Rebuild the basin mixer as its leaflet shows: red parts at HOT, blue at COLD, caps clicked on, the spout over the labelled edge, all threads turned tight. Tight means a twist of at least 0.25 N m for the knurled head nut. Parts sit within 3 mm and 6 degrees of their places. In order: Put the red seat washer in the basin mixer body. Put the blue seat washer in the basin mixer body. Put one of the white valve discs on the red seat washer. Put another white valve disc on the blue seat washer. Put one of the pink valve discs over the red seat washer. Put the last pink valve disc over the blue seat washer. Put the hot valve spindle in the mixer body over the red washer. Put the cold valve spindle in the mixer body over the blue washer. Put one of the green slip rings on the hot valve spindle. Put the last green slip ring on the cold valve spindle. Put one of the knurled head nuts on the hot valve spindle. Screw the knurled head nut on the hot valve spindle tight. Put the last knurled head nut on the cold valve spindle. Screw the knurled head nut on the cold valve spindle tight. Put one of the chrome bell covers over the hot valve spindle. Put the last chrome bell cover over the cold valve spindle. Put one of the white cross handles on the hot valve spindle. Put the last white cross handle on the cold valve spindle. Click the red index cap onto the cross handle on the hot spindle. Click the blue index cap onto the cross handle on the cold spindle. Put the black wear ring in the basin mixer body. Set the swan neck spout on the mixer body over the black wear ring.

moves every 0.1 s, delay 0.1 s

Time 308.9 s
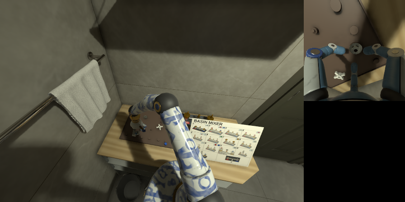C545 R474698360500600500402500479048t500468633i528516633m472516633e516578320

R499503498500496500500
R499502498500497500500
R500501499500498500500
R500501499
hold
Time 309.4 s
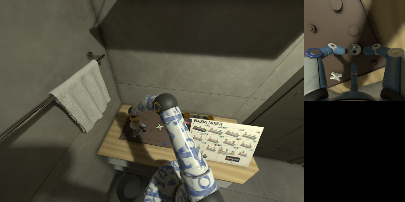C545 R474699360500600500404500473048t500468633i528516633m472516633e516579321

hold
hold
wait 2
R499507501501498500500
R499515501501496500500
R499517501500496500500
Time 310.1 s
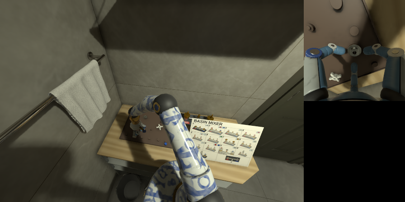C545 R473702360500600500405500470048t500468633i528516633m472516633e515581322

R499513501500497500500
R499508501
R500506500
R501504500
hold
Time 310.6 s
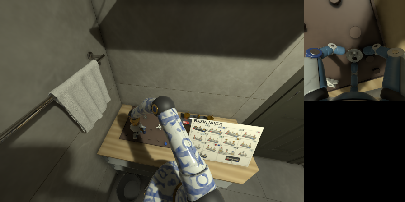C545 R473707360500600500405500467048t500468633i528516633m472516633e514585323

hold
R500500500t500502500i498499500m503499500
Rt500504500i496498500m504498500
Rt500504500i496498500m505498500
Ri496498500m504498500
Rt500504500i496498500m504498500
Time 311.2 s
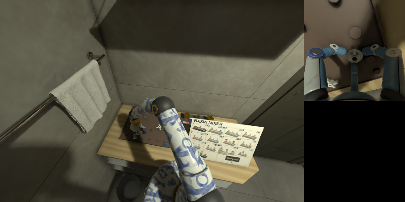C545 R473707360500600500405500467039t500472633i524514633m477514633e514585323

Rt500506500i496498500m504497500
R500500500t500500499i501500500m504497500
R500501500t500500499i498499499m502499499
Rt500502498i495497497m504498497
hold
Ri496498498m503499498
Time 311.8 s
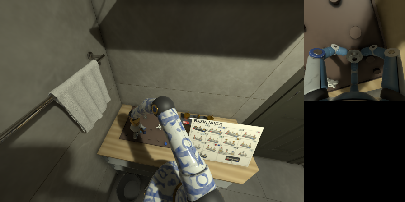C545 R473707360500600500405500467035t500473632i522513632m479512632e514585323

Ri497498499m502499499
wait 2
R500497500
R500495500
R501492500m503498499
R503490500
R508487502
